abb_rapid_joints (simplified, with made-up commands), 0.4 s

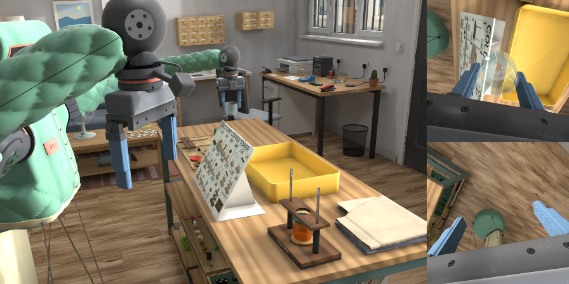R joints 148 81 -120 100 -76 116 -134, 588 -653 519, 0 0 -100, -43 -90 0, 110. L joints 101 66 -89 104 -83 100 -38, 736 442 345, 0 1 -100, 97 23 0, 57. Torso joints 646. Base. Camera 707 -1216 742, -3 95 -32, 100 2 -5
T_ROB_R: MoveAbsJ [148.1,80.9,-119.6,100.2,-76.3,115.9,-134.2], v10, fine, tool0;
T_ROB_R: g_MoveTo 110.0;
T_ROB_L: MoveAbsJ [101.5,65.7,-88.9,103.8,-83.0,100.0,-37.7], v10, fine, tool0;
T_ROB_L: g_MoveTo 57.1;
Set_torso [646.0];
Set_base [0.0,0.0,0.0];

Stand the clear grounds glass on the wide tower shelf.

T_ROB_R: MoveAbsJ [148.0,81.2,-119.6,100.5,-76.4,115.7,-134.2], v10, fine, tool0;
T_ROB_L: MoveAbsJ [99.7,56.8,-87.6,102.0,-83.0,98.8,-32.7], v300, fine, tool0;
T_ROB_L: g_MoveTo 47.2;
Set_torso [650.8];
